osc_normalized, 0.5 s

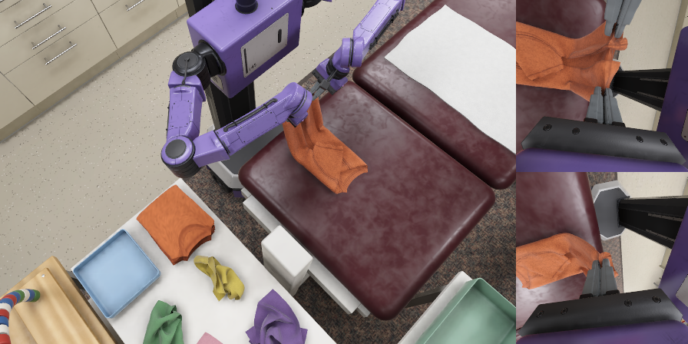R 324 -84 957, -27 21 -94, -96 -1 28, 5. L 323 33 958, -26 -34 -90, -96 -1 28, 6. Base. Camera 765 -572 2024, -31 24 -92, 68 73 -4

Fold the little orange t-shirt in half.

[0.387, 0.003, -0.090, 0.000, 0.089, -0.009, 1.00, 0.386, 0.001, -0.083, -0.001, 0.087, -0.002, 0.88, 0.000, 0.000, 0.000]
